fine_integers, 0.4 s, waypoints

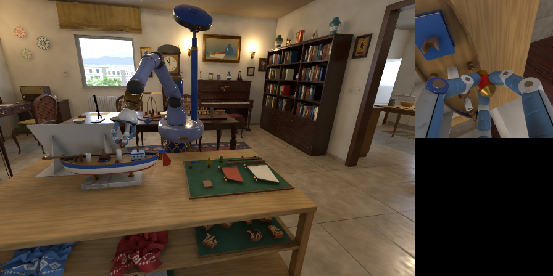R 608 -258 222, 29 -26 -92, 70 -60 39, 15, tips 0 -14 145, 15 8 145, -14 8 146. Base. Camera 1471 -47 507, -93 19 -31, 19 98 2
60787,-25806,22187,25129,11590,2245,1517,0,-1398,14466,1460,816,14500,-1394,795,14553,0,0,0

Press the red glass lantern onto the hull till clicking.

60036,-29090,17620,25870,10665,1920,32,0,224,13512,-1034,-194,12999,1188,-440,12851,2,6,0
